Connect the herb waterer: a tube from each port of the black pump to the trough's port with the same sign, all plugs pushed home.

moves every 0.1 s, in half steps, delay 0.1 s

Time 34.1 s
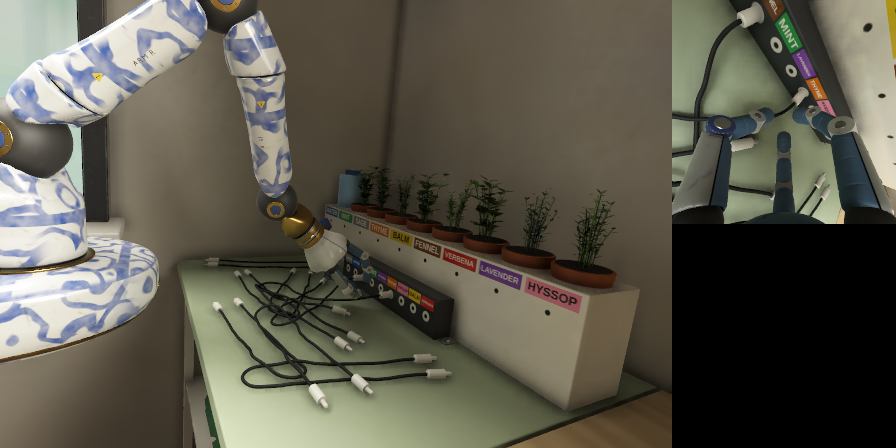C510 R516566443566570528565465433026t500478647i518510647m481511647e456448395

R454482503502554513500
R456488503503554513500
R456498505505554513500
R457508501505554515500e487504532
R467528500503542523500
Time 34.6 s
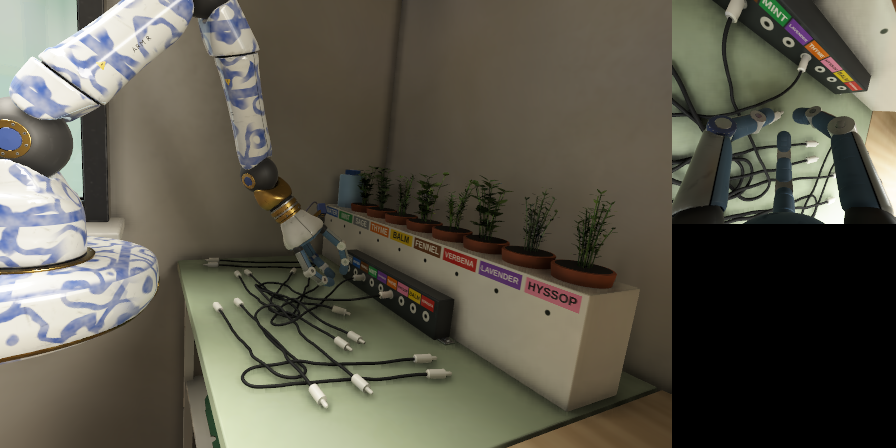C510 R503561442564577499530473408026t500479647i518510647m482510647e444441411

R484544497502526529500
R499542496502512521500
R505530497502502511500
R504516499501500504500
R502506500502500502500
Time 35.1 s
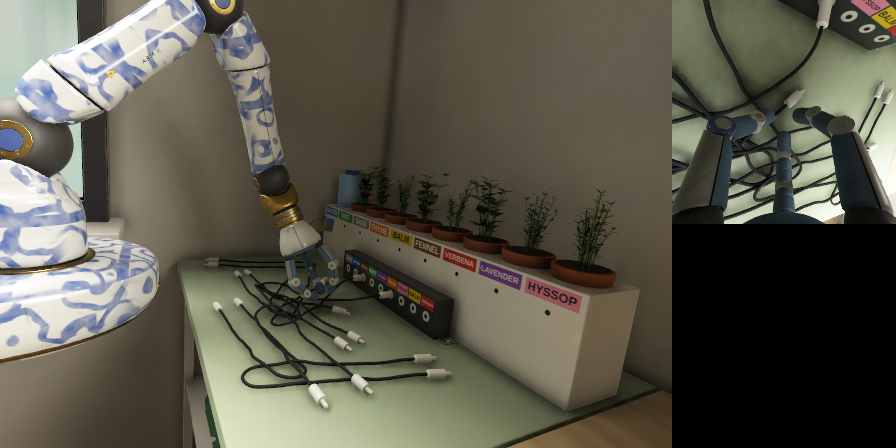C510 R499571441547587488513479403026t500479647i518510647m482510647e449446413

R500500500
hold
hold
hold
R506504499
R513510498
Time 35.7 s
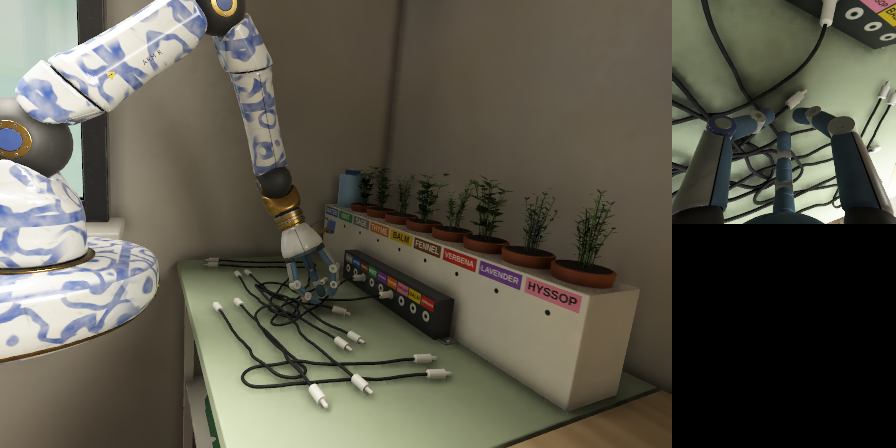C510 R499572441546588488514480403026t500479647i518510647m482510647e449446412

R517518495
R519522496
R515520497
R509514498
hold
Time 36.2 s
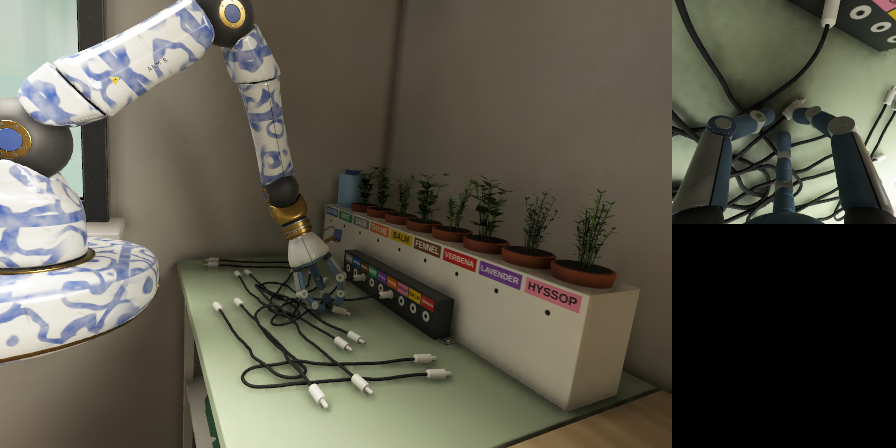C510 R503576440546588488514480403026t500479647i518510647m482510647e453450413

hold
Rm499500500
hold
Rt500510500i510506500
Rt500517498i513508500m515491496
Rm515491498
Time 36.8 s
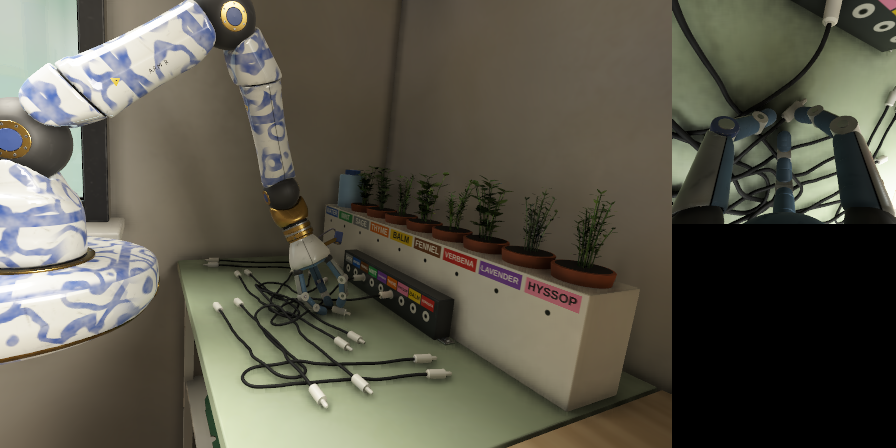C510 R504577440546588488514480403025t500484647i522513647m483510646e453451413

Rm516490495
Rm509495497
Rm507497496
hold
hold
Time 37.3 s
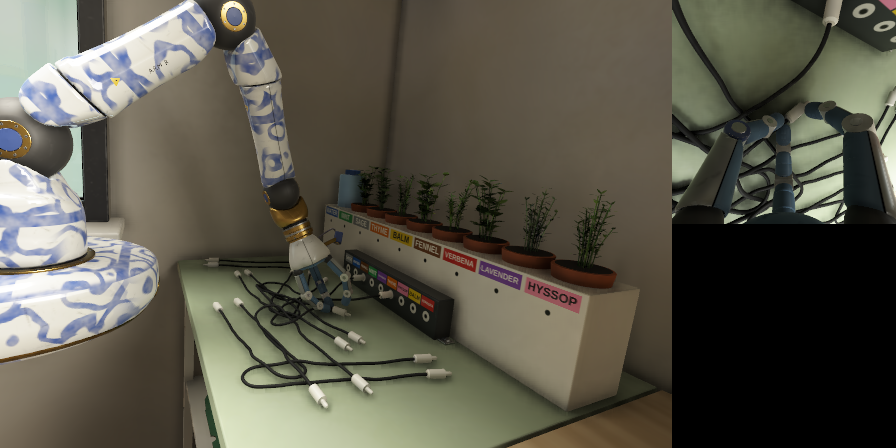C510 R503577440546588488514480403020t500492646i531518647m491504646e453451413

hold
hold
R500484502498498498500
R499464506495496493500
R500442522493488482500
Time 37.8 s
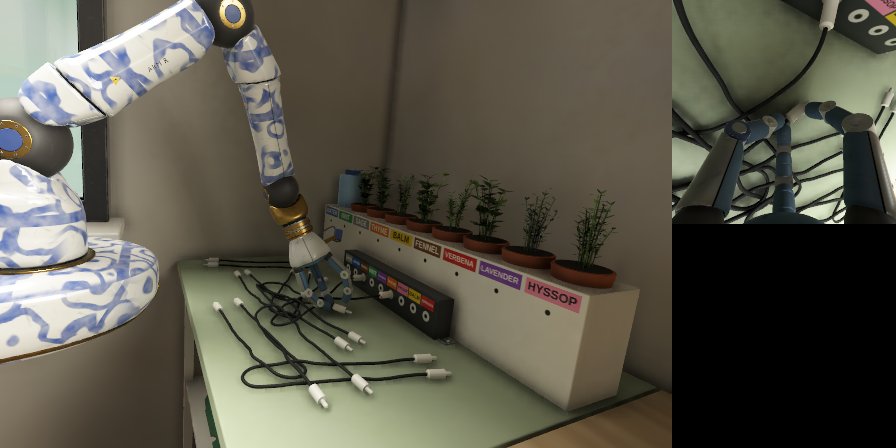C510 R504575440548587488514479403020t500492646i531518647m491505646e452450413

R502428539489476473500
R501430553491460476500
R501438564493446482500
R501448567497438487500
R502454570498434491500
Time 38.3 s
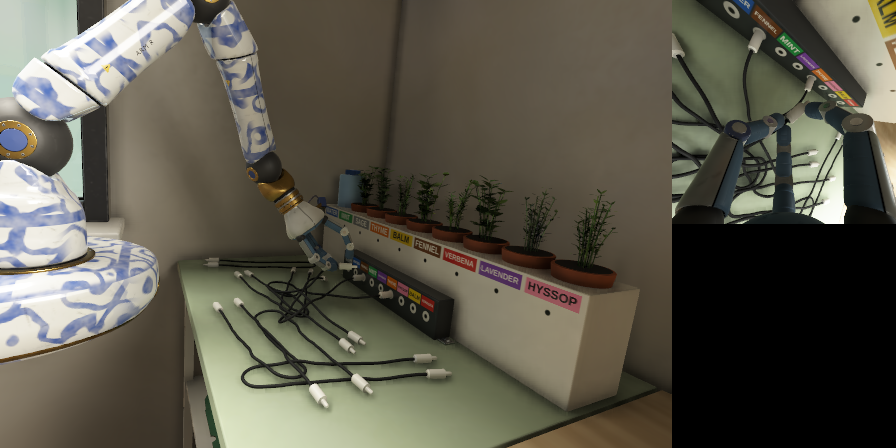C510 R504557454565576503542468415020t500492646i531518647m491505646e442441415

R514458572499440496500
R526462575500450500500
R540476563502468502500
R549490549502484502500
R543500531
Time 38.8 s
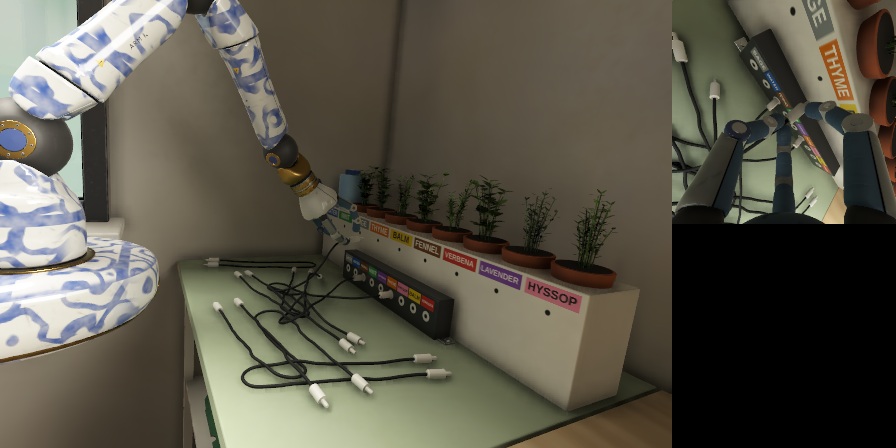C510 R511548474559575530573466441020t500492646i531518647m491505646e440438413

R527502516502498500500
R513500507
hold
hold
R500500498
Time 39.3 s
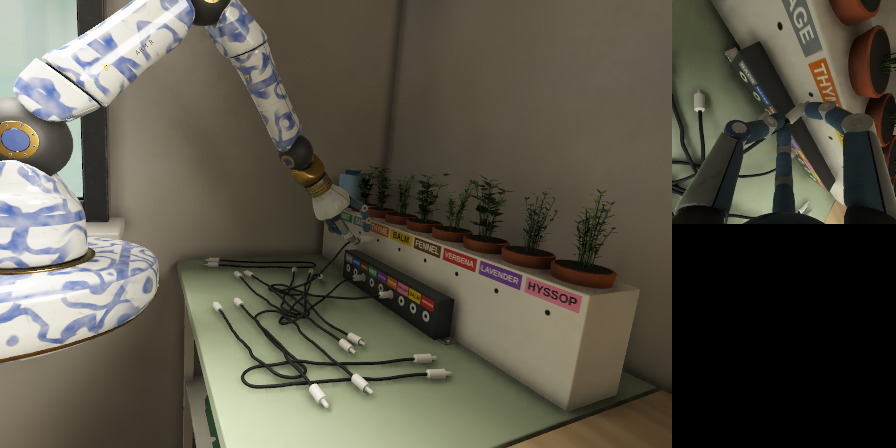C510 R516548477558575532575467442020t500492646i531518647m491505646e442441416

hold
hold
hold
R504504501497498504500
R509504504496496507500e492506521
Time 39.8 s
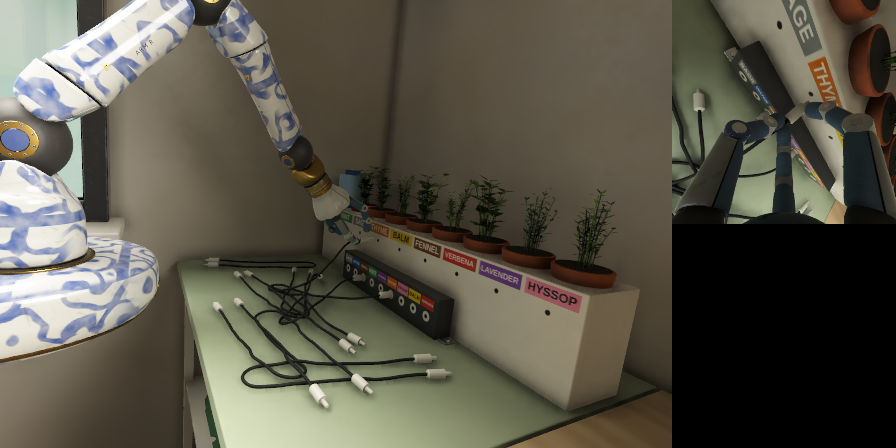C510 R516549477558575531575467443020t500492646i531518647m491505646e442442416

R511502506496496507500e497506516
R509502506497496505500e502506511
R505500503500498502500e501504504
Re500502502
hold
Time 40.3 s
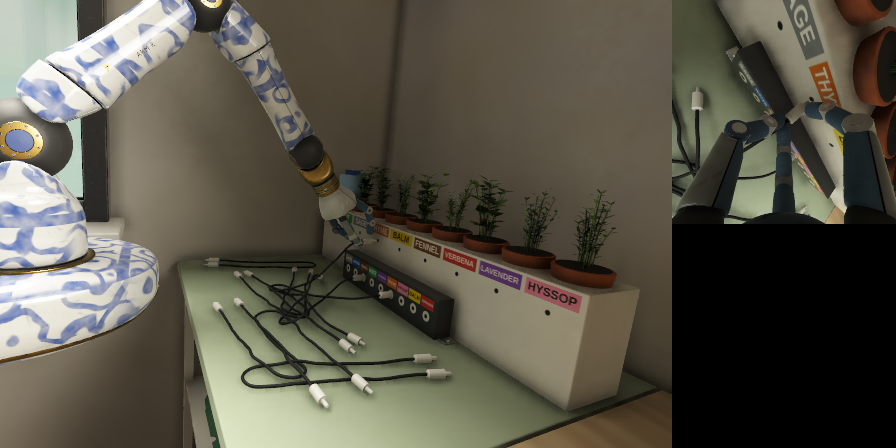C510 R518550478553579531578469445020t500492646i531518647m491505646e441443420

hold
R500500500
hold
hold
Re511500488
Re519502475
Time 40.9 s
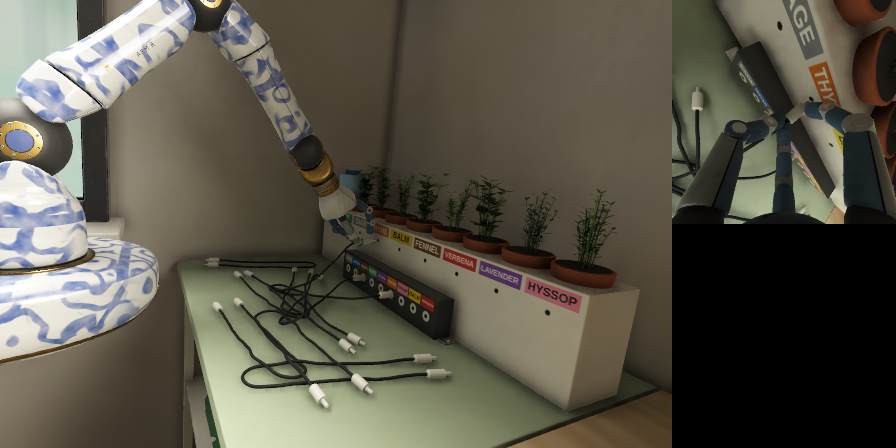C510 R518549478553579531578469445020t500492646i531518647m491505646e441443420

Re522504470
R500498500e524506470
R505498503e520508480
R513500507
R514500509
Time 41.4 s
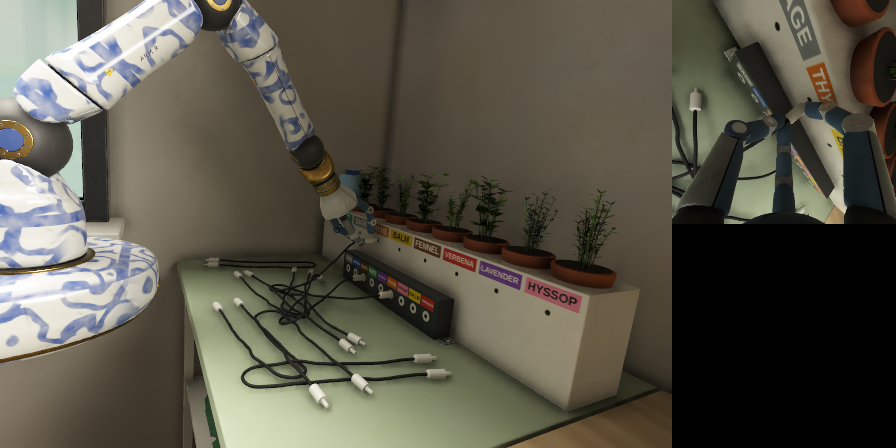C510 R519550479553579531578469445020t500492646i531518647m491505646e447444413

R513498507
R510498502504502493500e496500507
R504502499507502485500e496500507
R500504498510502482500m506497497
R502502500515502478500
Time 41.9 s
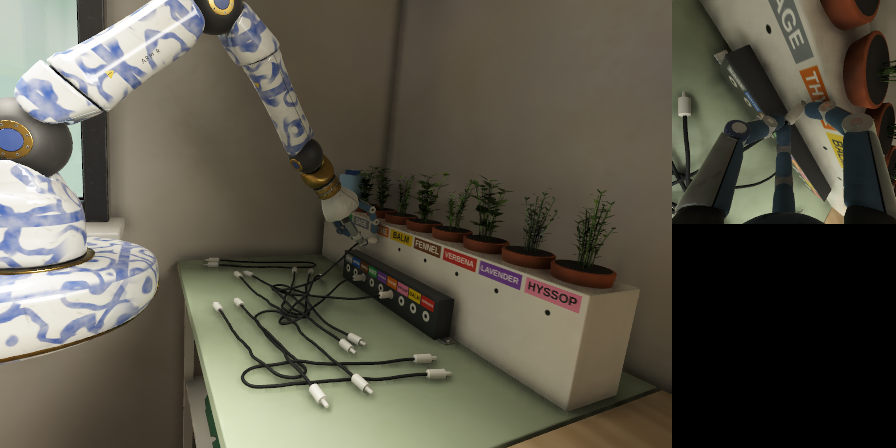C510 R521550479559574533575465444019t500492646i531518647m491505646e448445414

R504500503515502478500
R503496505509500486500
R503498505
R504500503502500498500
hold
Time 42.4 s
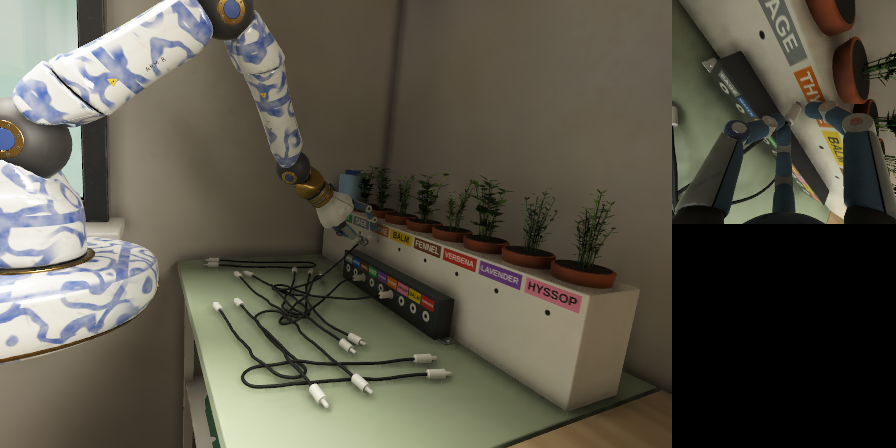C510 R521549480567564538570461440019t500492646i531518647m491505646e454449407

hold
Ri499499500
Ri484491500
hold
hold
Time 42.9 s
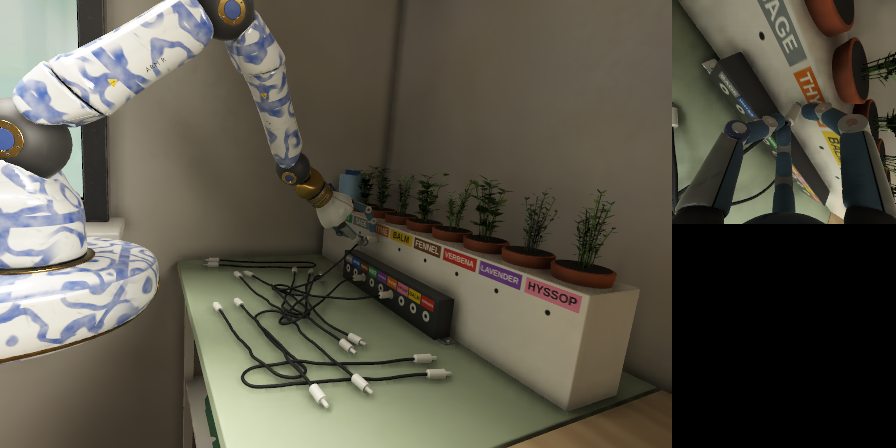C510 R521549480567563538570462440017t500492646i527516647m492505646e454449407

hold
hold
Ri498498499
Ri497497498
Ri496497498
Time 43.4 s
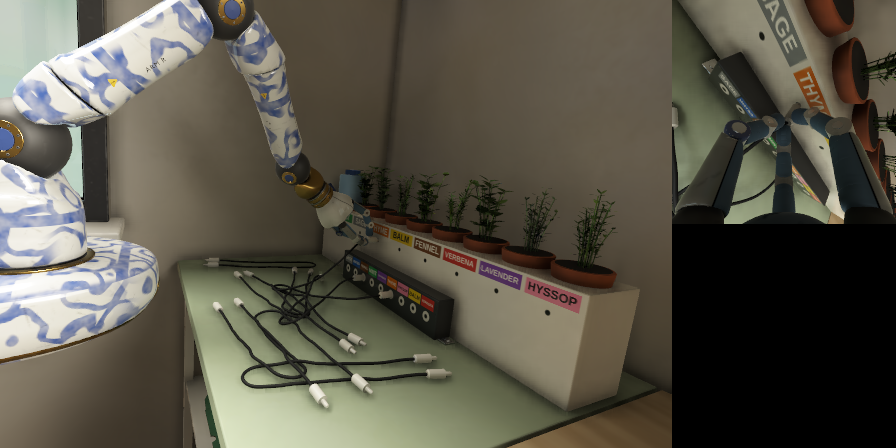C510 R521549480567563538570462440008t500492646i516509647m492505646e454449407

Ri495497497
hold
Ri495499498
Ri496500499
Ri497501500
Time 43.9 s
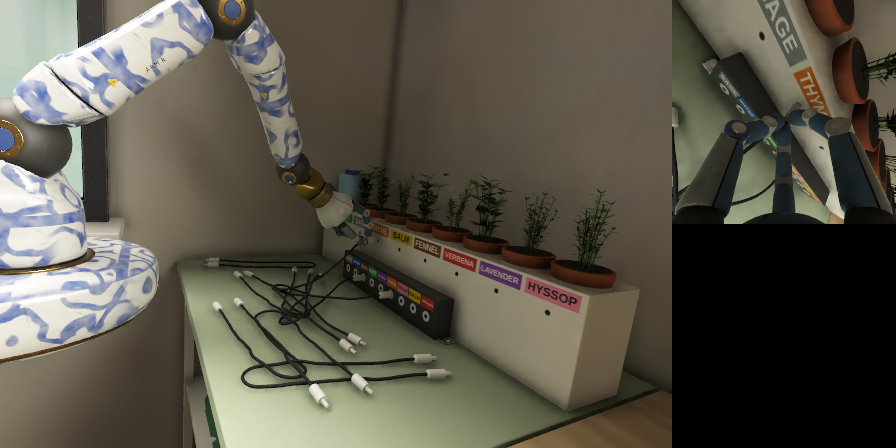C510 R521549480567563538570462440006t500492646i513507645m491505646e454449407

R505502503i499502502
R509504506i502503503
R514504509i504503503
R520500510i504501501
R526498511i504499499m508497496
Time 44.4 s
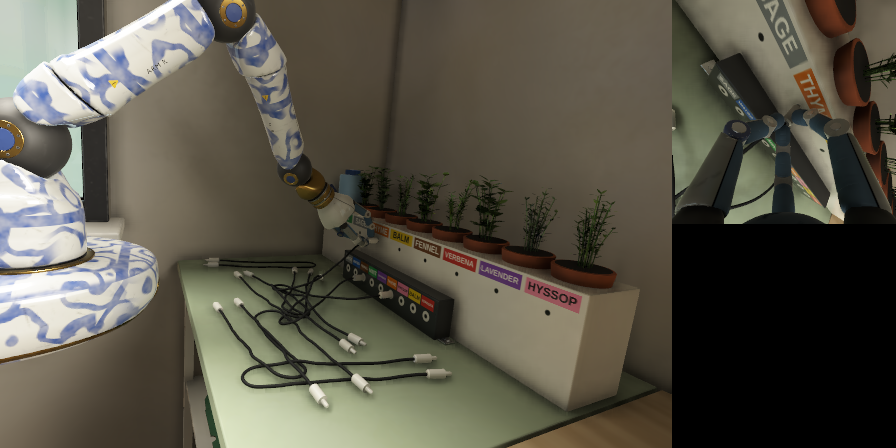C510 R522550481567564538570462440009t500491646i515511649m491503646e454450407

R531498510t500509496i500498498m514497493
R529498506t500514493m521498490
Rt500520490i498499499m527500487
Rt500524487m529503487
Rt500528484m530505486
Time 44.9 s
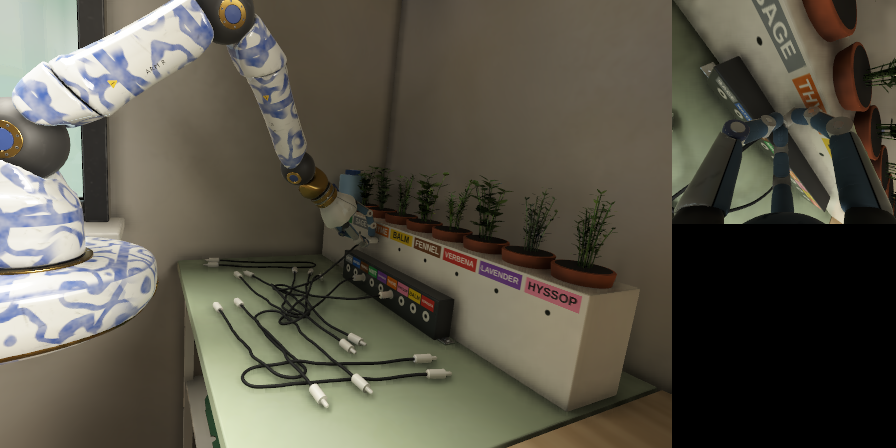C510 R523550481566564538571462441009t500491647i516509647m490502645e454450409

R521498506
hold
R524496503
R516498501
R509498498
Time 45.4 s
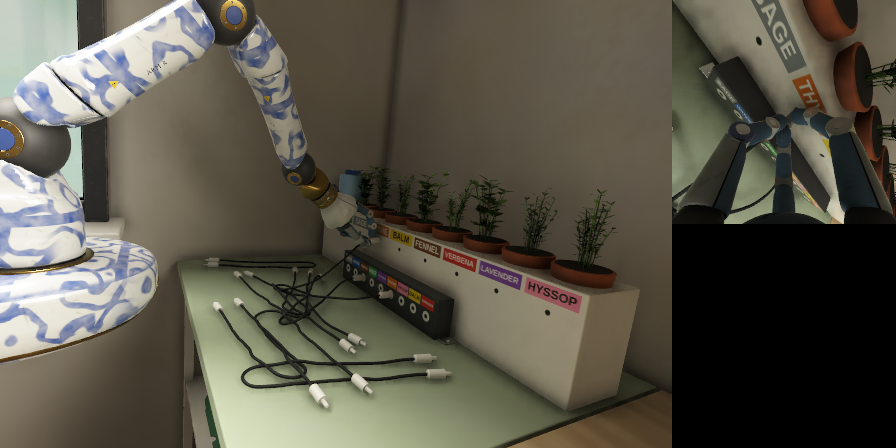C510 R523550482566564538571462441007t500495646i516509647m490506645e455450409

R499498494
R494496491t500499498i499500500m525499489
R495498493t500498496m524498489
Rt500499497
R495500497t500502499m518498491
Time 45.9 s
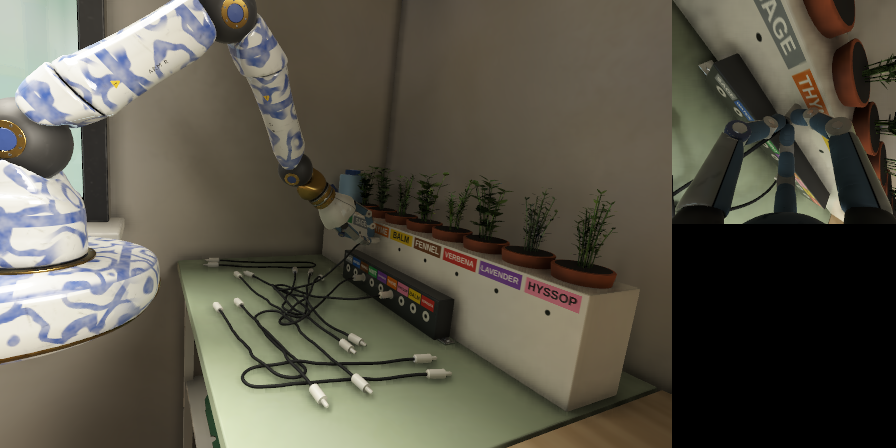C510 R522550480567563538570462440006t500493645i515509647m496508645e455450408

Rm512496493
Rm505496497
hold
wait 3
Rt500491501i495500499m483504506
Rt500483501i500503499m478506506
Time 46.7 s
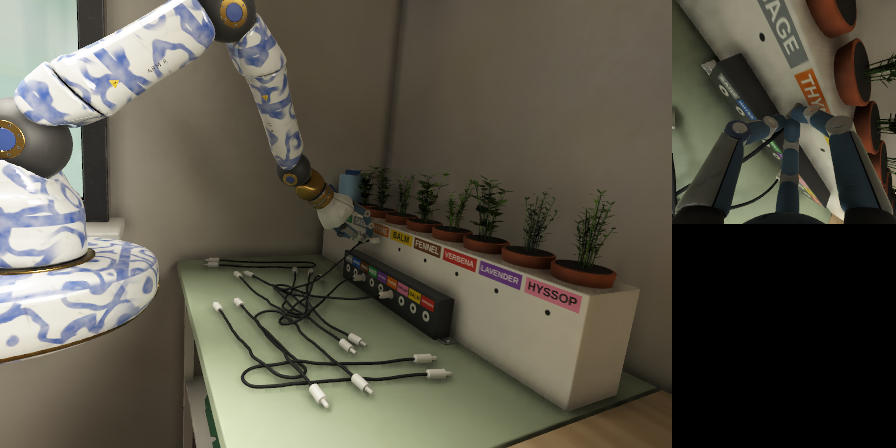C510 R521550480567563538570462440008t500494645i518507647m507507640e454449407

R496498499t500483501m480507505
R493498496t500493500m482502503
R484492491500502502500m491499501
R473486480497504504500t500502500m497498500
R457480459495512505500
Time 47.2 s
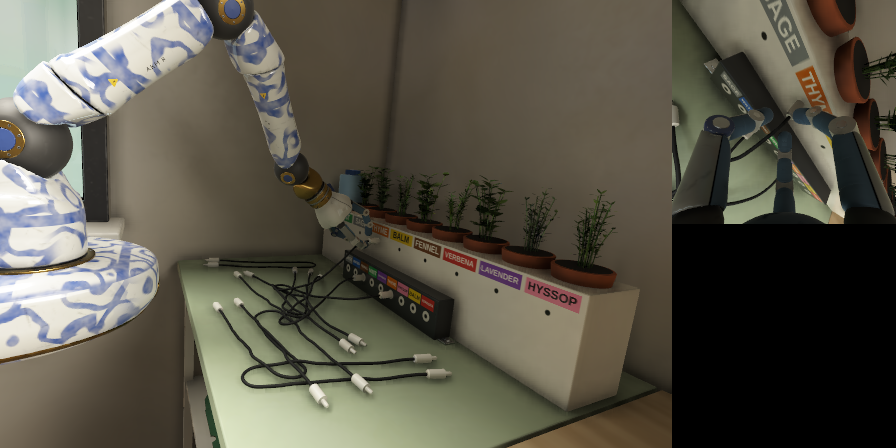C510 R520549479567564538570462440027t500478646i518510646m481511646e453448407

R448478434494522507500m501500500
R458486418498536510500
R474498409500550512500
R485508411499560514500
R492514417501566515500
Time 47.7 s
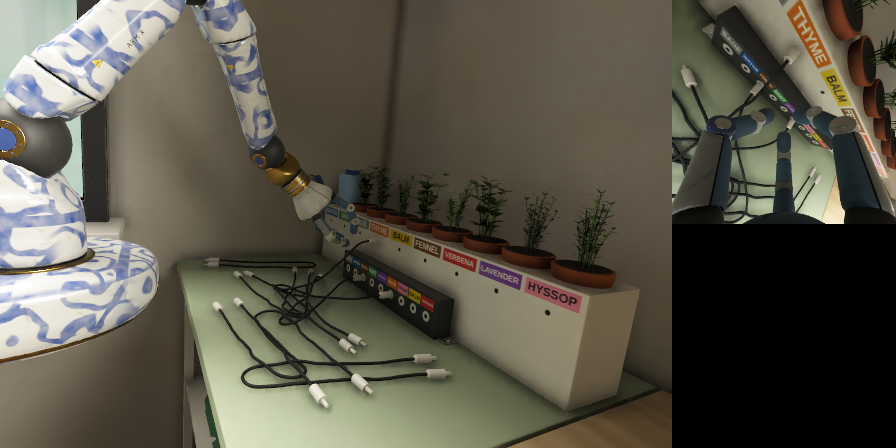C510 R509545460570569518555465424026t500479646i518510646m481511646e441437405

R496520420503570513500e509508504
R498526418506570511500
R499534416508570512500
R501540416507568514500
R503554415509560516500
